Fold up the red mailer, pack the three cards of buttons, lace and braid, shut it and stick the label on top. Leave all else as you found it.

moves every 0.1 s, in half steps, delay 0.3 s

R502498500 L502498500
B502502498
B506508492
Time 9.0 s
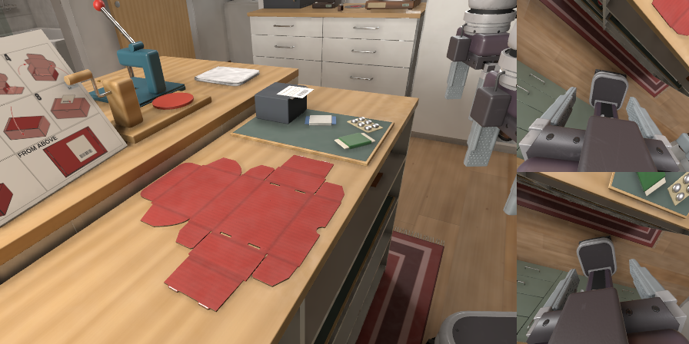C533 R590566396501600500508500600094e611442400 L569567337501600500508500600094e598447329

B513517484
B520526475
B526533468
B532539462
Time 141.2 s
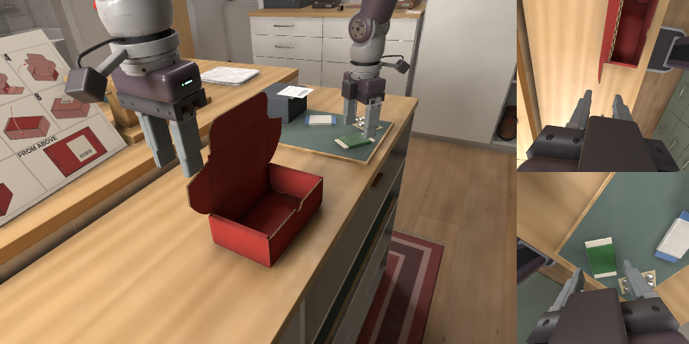C533 R554594435500600500467500595072e568476412 L470557343503600504583500443040e510462312

hold
R498506502
R498504502500500500460
R496504501500500500460
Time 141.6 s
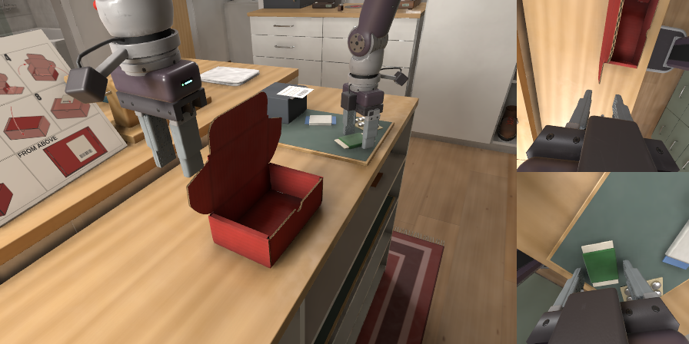C533 R554600435500600500467500595072e567481414 L470557343503600504583500444040e510462312

R496504501500500500465
hold
hold
hold
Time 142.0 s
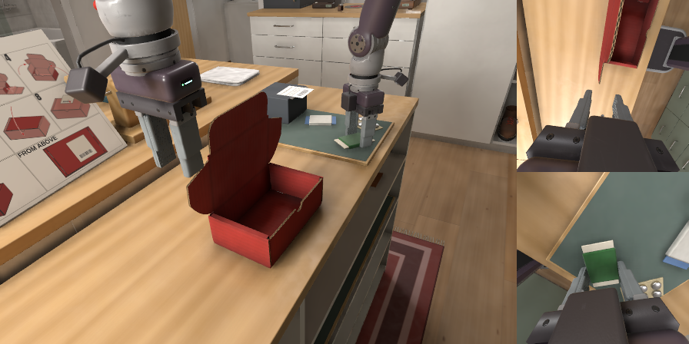C533 R554600435500600500467500595053e567482414 L470557343503600504583500444040e510462312

hold
R480462483498510500500
R461426458498522500500
R435430426500536500500
R415454401498548500500
R404468390498556502500
R400474387498556502500
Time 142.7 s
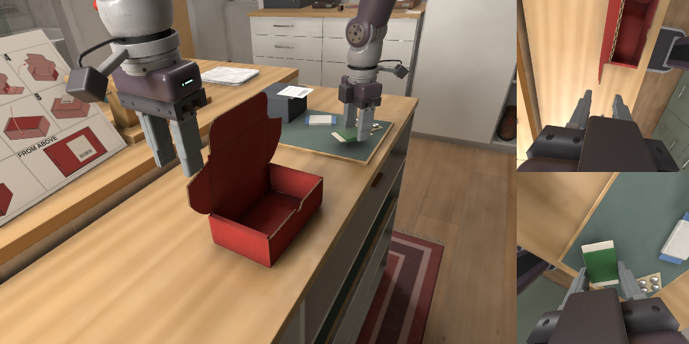C533 R551592431500600500475500597053e566475409 L470557343503600504583500444040e510462312

R400484389496552501500
R398492389496550501500
R396498389496548501500
R396504389498546502500
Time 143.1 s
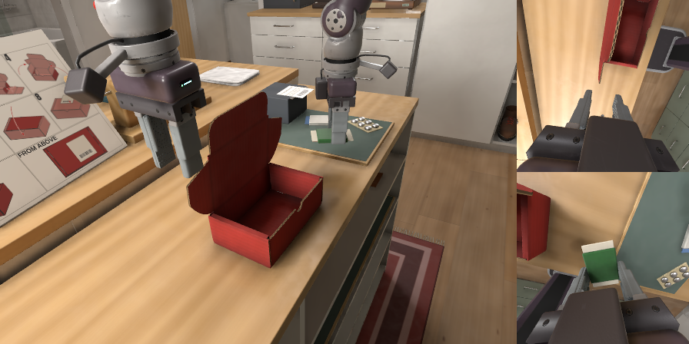C533 R533583409501600502513498599053e557468392 L469557343503600504583500444040e510462312

R400518389497538504500
R409538397497526504500
R430572420498514502500
R454600449
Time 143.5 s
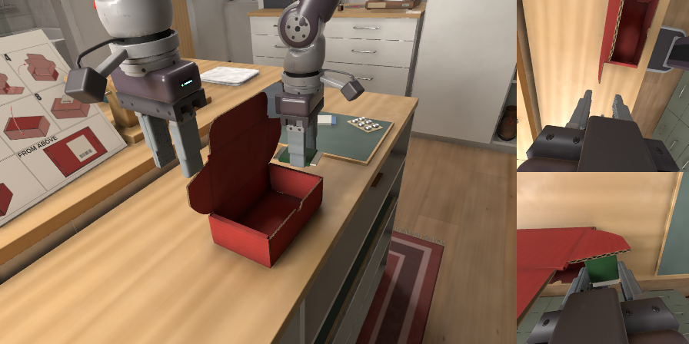C533 R510582383501600501549499587053e544473373 L469557343503600504583500444040e510462312

R475584476
R489548492
R496520499
R496512501500500502517e503474490 Le525472483
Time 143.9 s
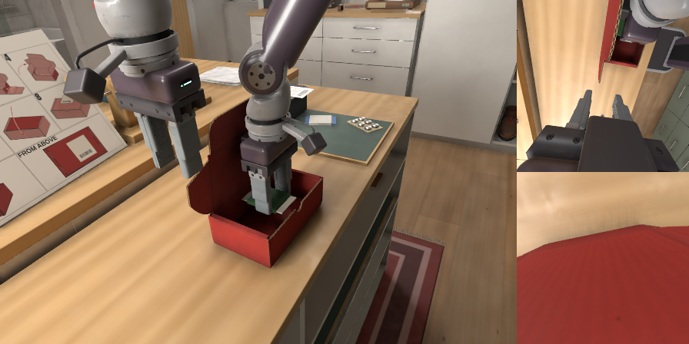C533 R499595368501600500557499582053e536486366 L469557343503600504583500444040e510462312

hold
hold
hold
hold
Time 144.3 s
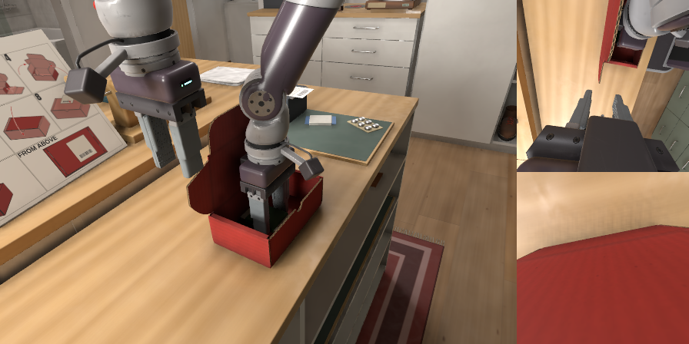C533 R498601367500600500557500582057e534490365 L469557343503600504583500444040e510462312

hold
hold
hold
R497504504
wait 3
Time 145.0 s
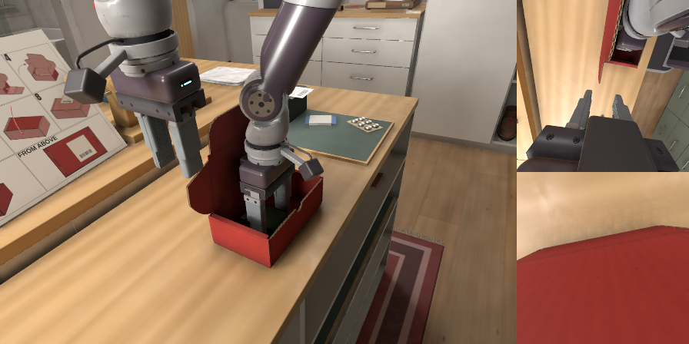C533 R498601367500600500557500582070e534490366 L469557343503600504583500444040e510462312

R501448510
R511396524
R535400553502498502500
R563438585503496505500
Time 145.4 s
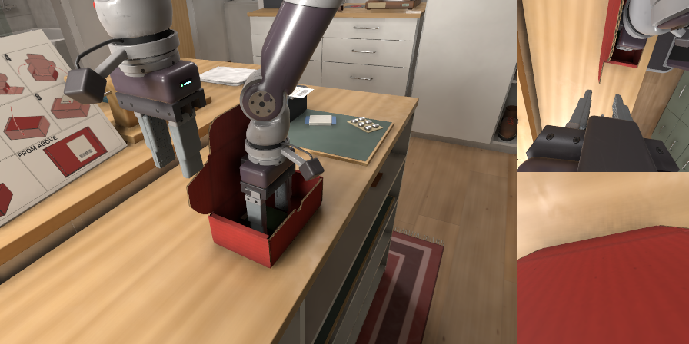C533 R499600367500600500557500582070e534490366 L469557343503600504583500444040e510462312

R584470608509490509500
R593488616512484516500
R589498613512484516500
R578500608510484514500
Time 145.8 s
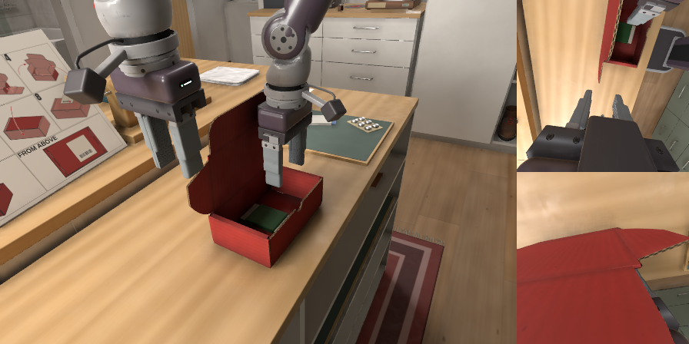C533 R511582383494600503554501584070e547469374 L469557343503600504583500444040e510462312

R559502613509486511500
R539508625505486505500
R533514638504486501508
R528516647504486501500
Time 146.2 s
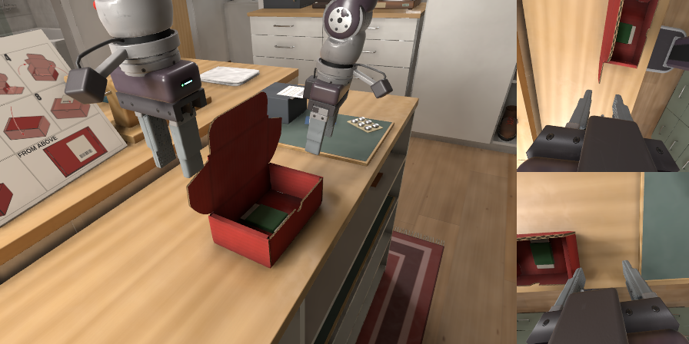C533 R526581402483598507544502590070e556464385 L470557343503600504583500444040e510462312

R525516653504484499500
R525516655502484498500
R523516655502484498500
R522516650502486500500
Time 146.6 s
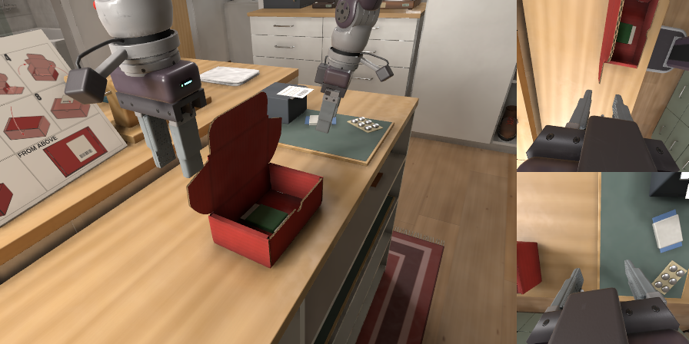C533 R533583431480598506535501594078e565470401 L469557343503600504583500444040e510462312

R518514630502488500500
R509510580
R499504534504498501500
hold
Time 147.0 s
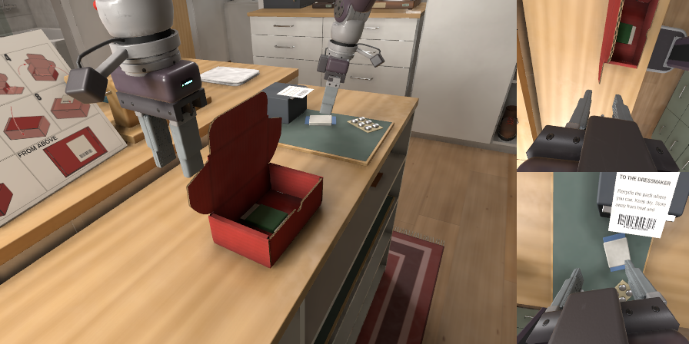C533 R539586461480598504524501597078e571482418 L469557343503600504583500444040e510462312

hold
hold
hold
R487532504500496500500
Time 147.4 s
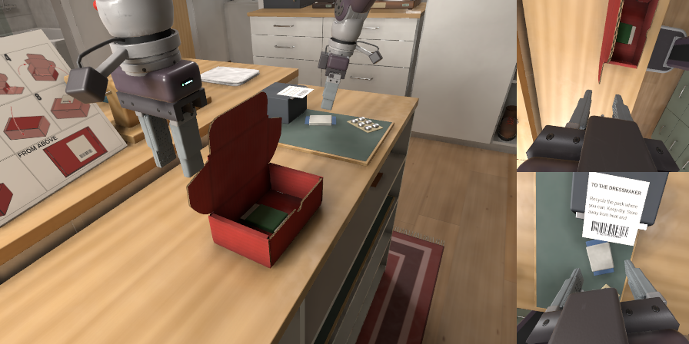C533 R540587468480598505522500598078e573488422 L470557343503600504583500444040e510462312

R480556501500494500494
R484558502
R491546505
R495532505
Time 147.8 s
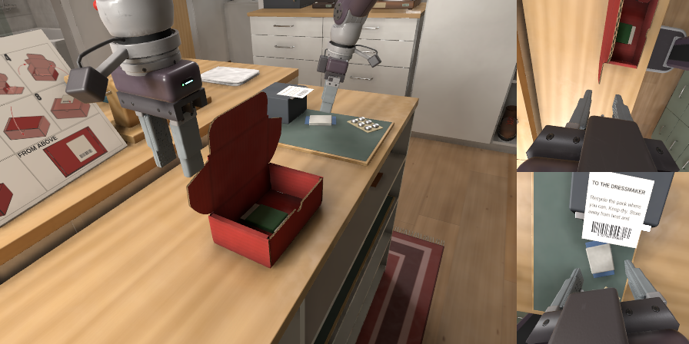C533 R539591468480598504520500598077e572490423 L470557343503600504583500444040e510462312

R495520503
hold
hold
hold
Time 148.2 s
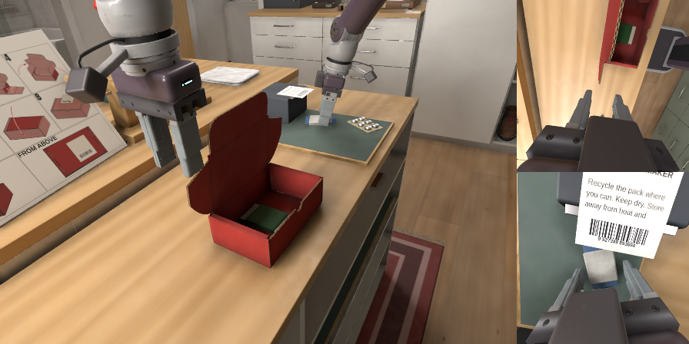C533 R538599468480598504519500598072e571497424 L470557343503600504583500444040e510462312

R494504503500500500460
R494504503500500500460
R494502503498500500469
R495502505
hold
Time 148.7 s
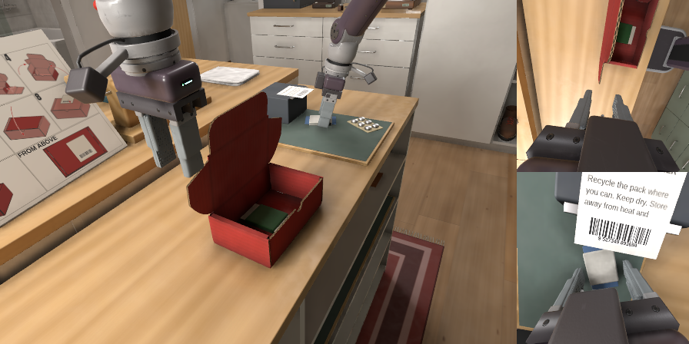C533 R538599468480598504519500598061e571498424 L470557343503600504583500444040e510462312

hold
hold
hold
hold
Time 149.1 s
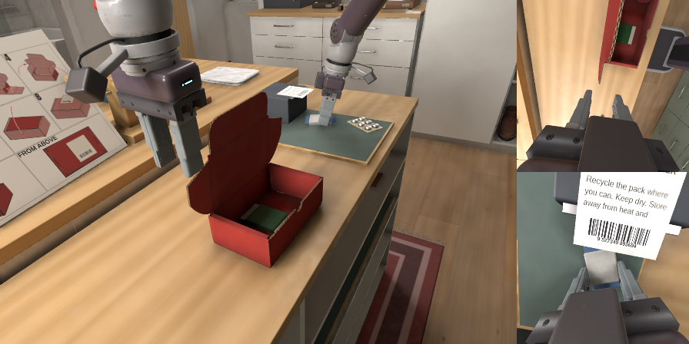C533 R538599468480598504519500598053e571498424 L470557343503600504583500444040e510462312

R494502501
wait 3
R492464483500502500500
R488430456500504500500
R481436417500508500500
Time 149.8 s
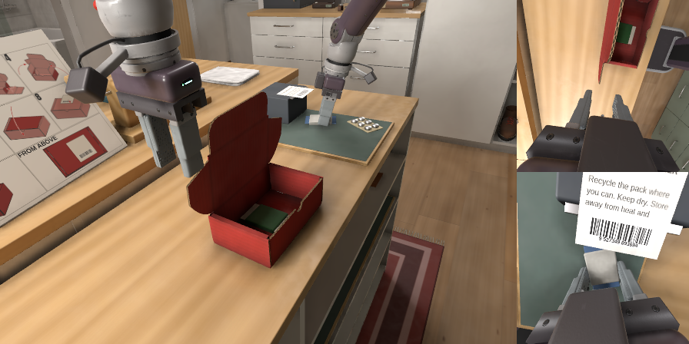C533 R538599467480598504519500598053e571498424 L470557343503600504583500444040e510462312

R476466384498512500500
R474480369498514500500
R474484367498516500500
R474484367496516499500
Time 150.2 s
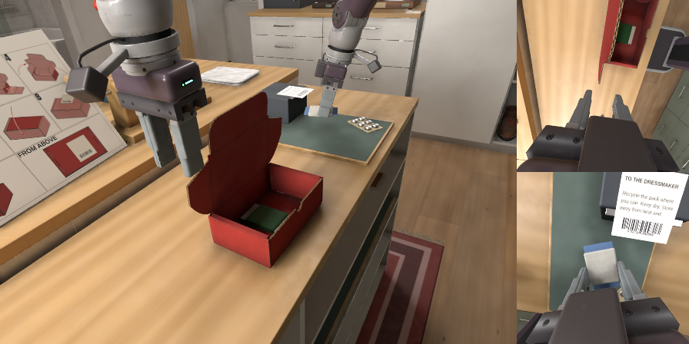C533 R536588455479598506524499597053e570485418 L470557343503600504583500444040e510462312

R470482365496514499500
R468482364496514499500
R466484368496516499500
R464492392498514498500
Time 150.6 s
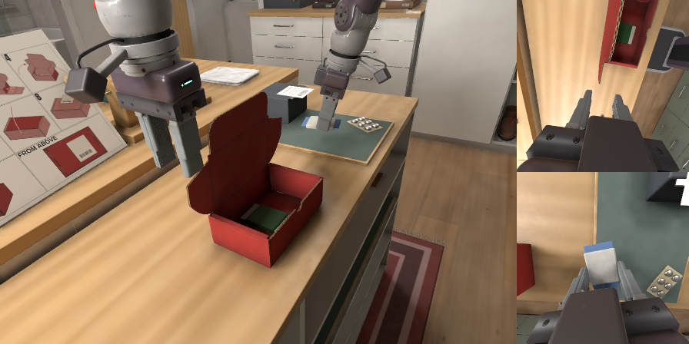C533 R532584426480598508535500594053e565472403 L469557343503600504583500444040e510462312

R454496421498512498500e483468435
R440494437500510498500e500482429 Le527468483
R424496423500512500500
R416504406500514502500
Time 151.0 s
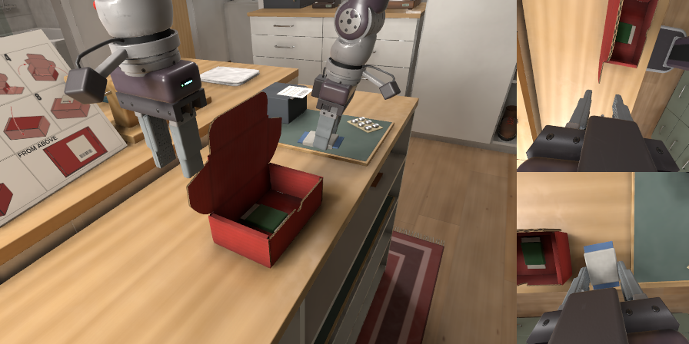C533 R525582400482598510546500589053e556464385 L469557343503600504583500444040e510462312

R411512399498514502500
R413522401498512502500
R425550417
R444582440498502502500
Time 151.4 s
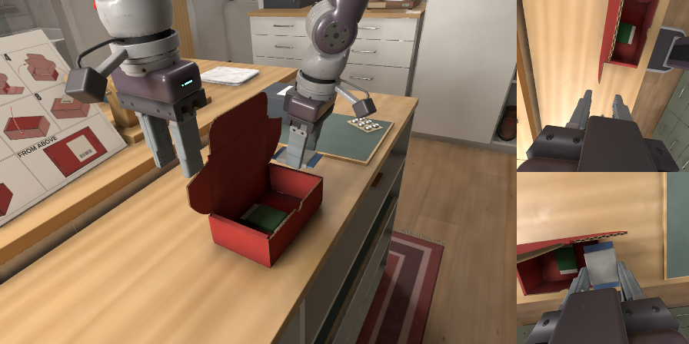C533 R509582381483598512554499584053e549469370 L469557343503600504583500444040e510462312

R466578467
R483548490
R492524503
R495514505500500500517
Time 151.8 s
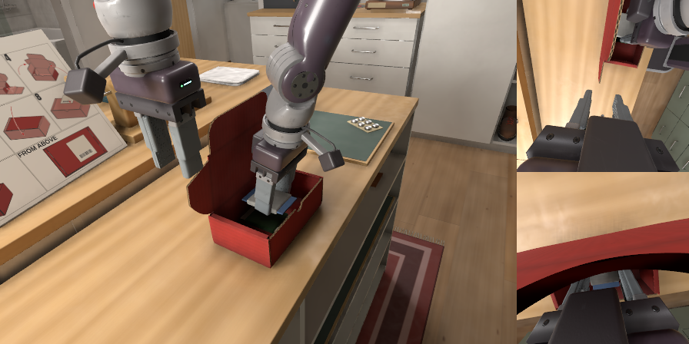C533 R499594368484598512557499582053e542479362 L469557343503600504583500444040e510462312

hold
hold
hold
hold
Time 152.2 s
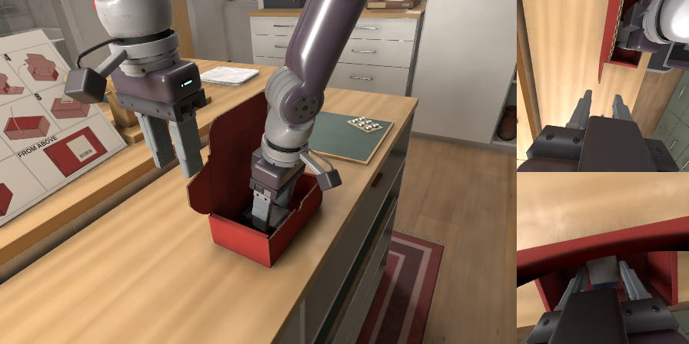C533 R498598367483598512557500582070e539485361 L469557343503600504583500444040e510462312

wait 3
R493502505
hold
hold
R502450514
R514404528
R540408560497504495500
R566446590493508491500
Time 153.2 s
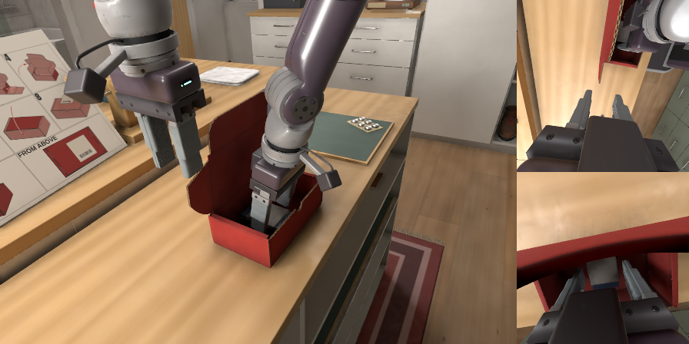C533 R499595368483598512557500582070e541482361 L469557343503600504583500444040e510462312

R582478608488516486500
R591498614486522482500
R597506616487526480500
R597508616488526482500
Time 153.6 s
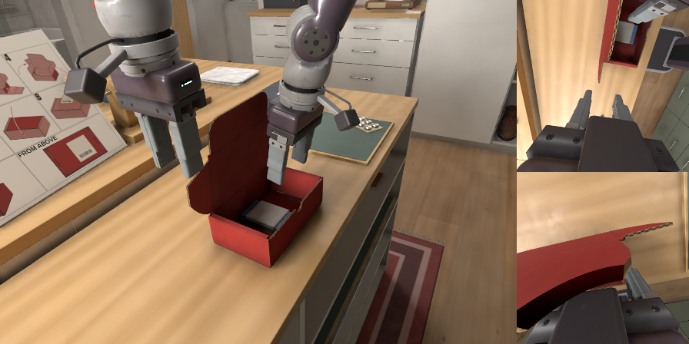C533 R509581380486599509560501580070e548470368 L470557343503600504583500444040e510462312

R593510618492524487500
R590514621497524494508
R588516623501522496500
R586518623501522496500
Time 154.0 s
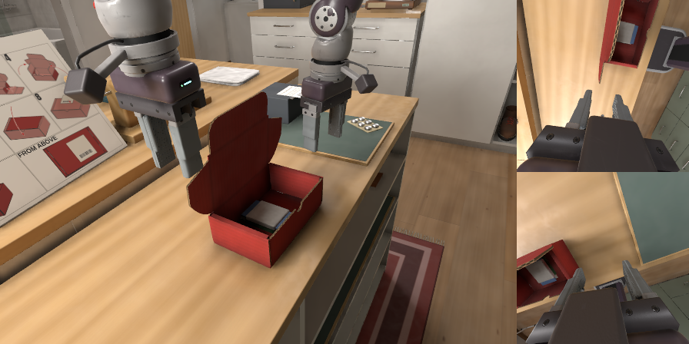C533 R529582404498600500573501568070e556467386 L469557343503600504583500444040e510462312

R584518623503522496500
R584518623502520498500
R585516619502520498500
R576514609502518498500
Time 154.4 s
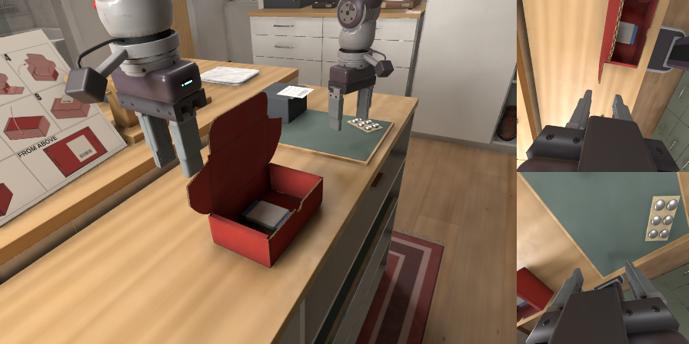C533 R550585432499600499584501554078e569471407 L470557343503600504583500444040e510462312

R548510573502512498500
R522506533502506498500
R503504510
hold
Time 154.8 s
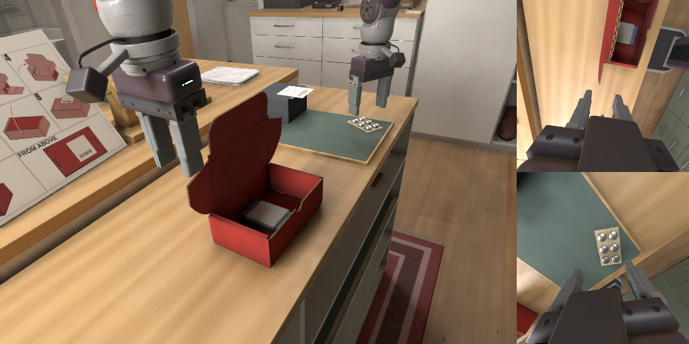C533 R564587452499600499590501544078e578476417 L470557343503600504583500444040e510462312

hold
R497502504
hold
hold
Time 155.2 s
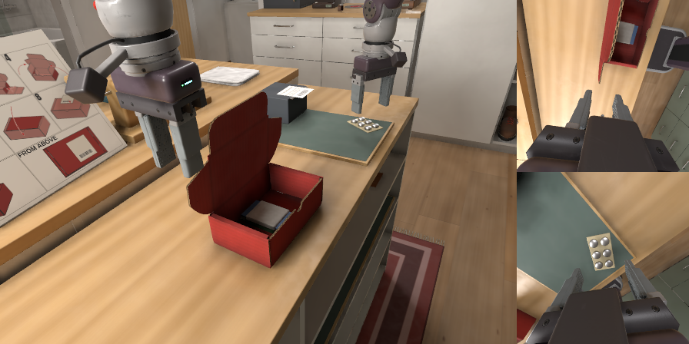C533 R565587454500600500591500542078e579477419 L469557343503600504583500444040e510462312

R496502501
R494502501
hold
hold
hold
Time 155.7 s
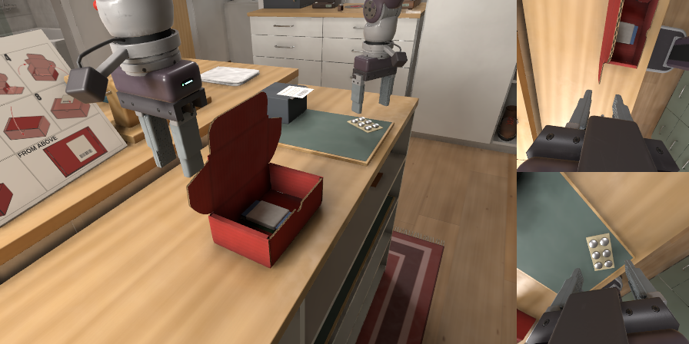C533 R566587454500600500591500542078e579477419 L470557343503600504583500444040e510462312

R495530505500502500500
R493556509500504500494
R493560507
R495546503
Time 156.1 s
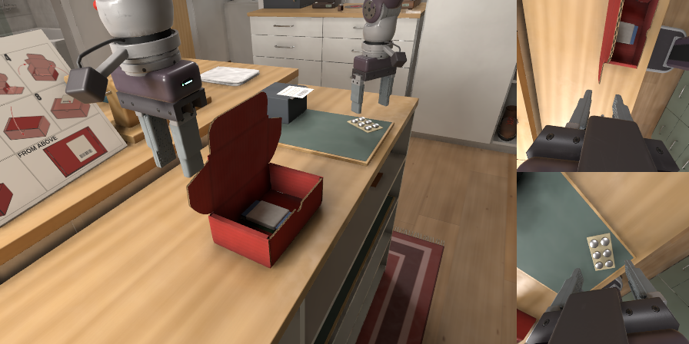C533 R565588454500600500591500542078e579477419 L470557343503600504583500444040e510462312

R496532501
R496520501
R496510501
hold
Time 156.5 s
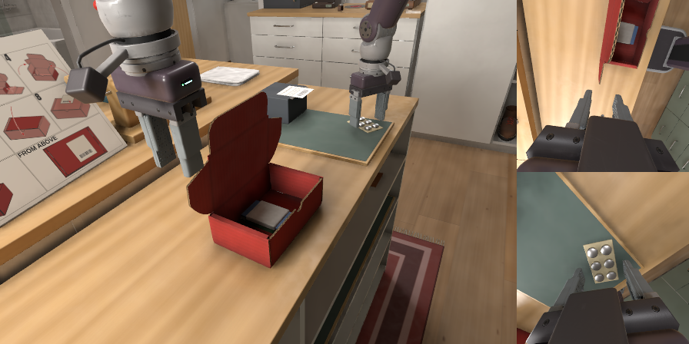C533 R565598455500600500591500541072e578485422 L469557343503600504583500444040e510462312

hold
R496502501500500498460
R498502502500500498460
R497502504500500500469
hold
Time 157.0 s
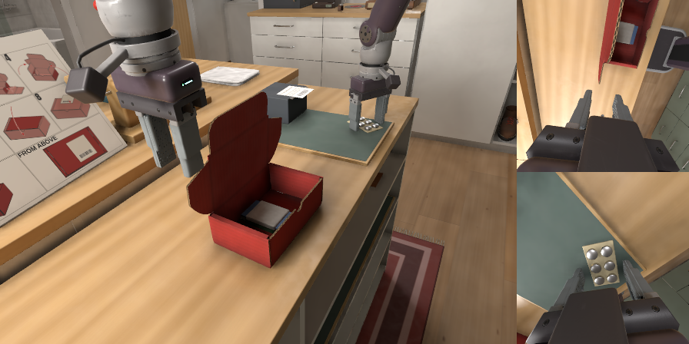C533 R565600455500600500591500541072e577487423 L470557343503600504583500444040e510462312

hold
R496504501
hold
hold
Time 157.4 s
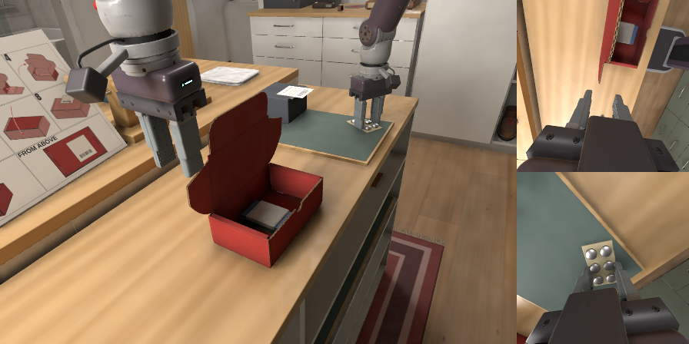C533 R565600455500600500591500541041e577487423 L470557343503600504583500444040e510462312

hold
hold
R496504501
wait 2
R480466481500496500500
R462432454500492500500
R438434421500486500500
R422462394498482500500
R411480383496478499500
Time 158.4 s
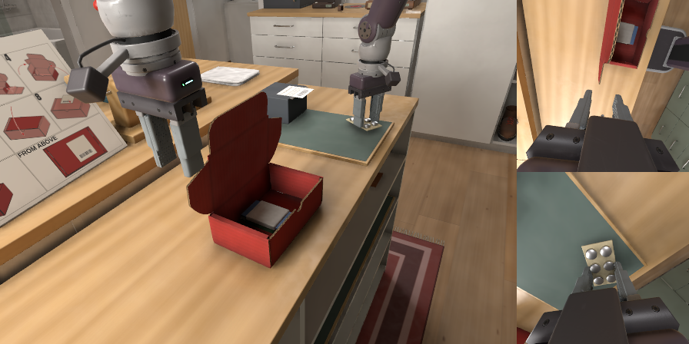C533 R563595452500600501591500543041e577485421 L470557343503600504583500444040e510462312

R407484380496476499500
R410484379498478502500
R410482377498478502500
R408484378496476501500
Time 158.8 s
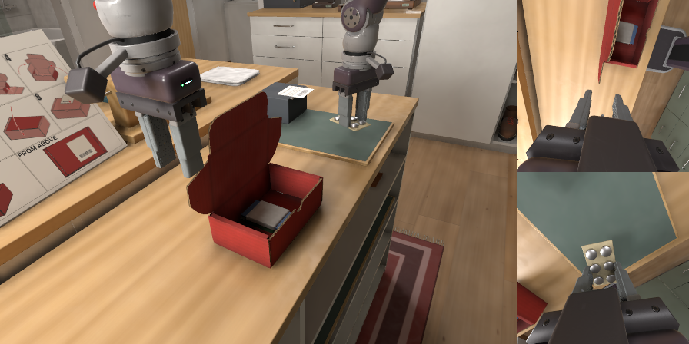C533 R545586427501600501583499556041e565472403 L469557343503600504583500444040e510462312

R406490380496476501500
R399498385498474502500
R396504387498474502500
R396510389496476501500
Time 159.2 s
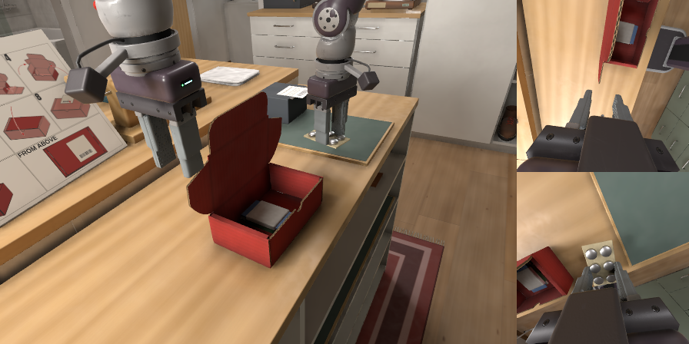C533 R529582404501600501574499567041e557469390 L470557343503600504583500444040e510462312

R400520391498478502500
R416550404498486502500
R436576423498494502500
R464566457
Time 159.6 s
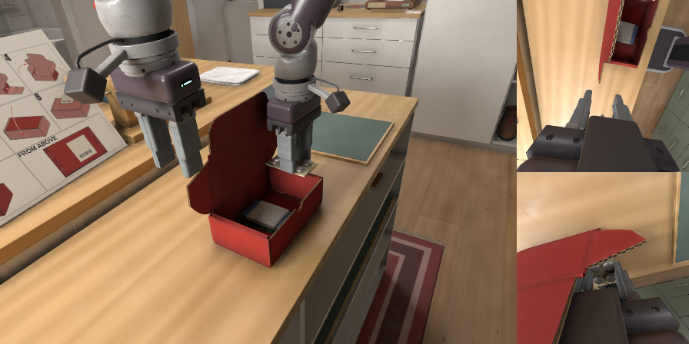C533 R509583381501600501561499579041e547473375 L469557343503600504583500444040e510462312

R482540485
R494520499
R496514501500500502529
hold
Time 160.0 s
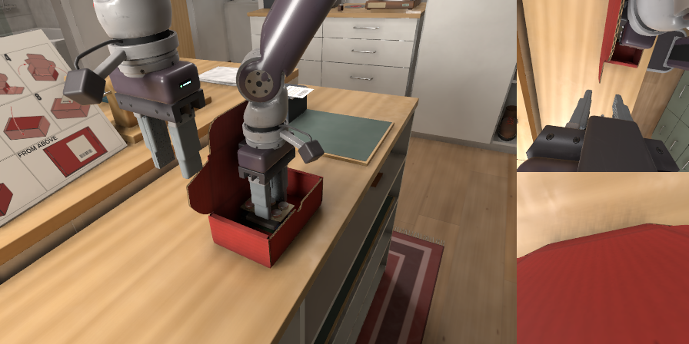C533 R498595367501600500557499582041e537486365 L469557343503600504583500444040e510462312

hold
R495504503
hold
hold
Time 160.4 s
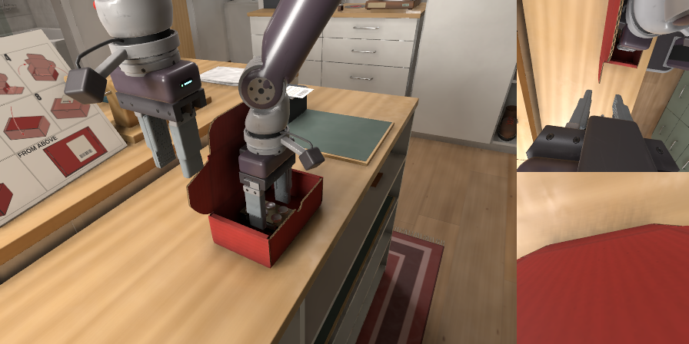C533 R498597367500600500557500582070e537488365 L469557343503600504583500444040e510462312

hold
R505454507500494498500 L499504510
R516408516500484498481 L500504514502500502500
R538400533500468500500 L502504514503500505500
R556416548500450500492 L504504515503500505500
R551426555500432498500e571402516 L502506516e528468486
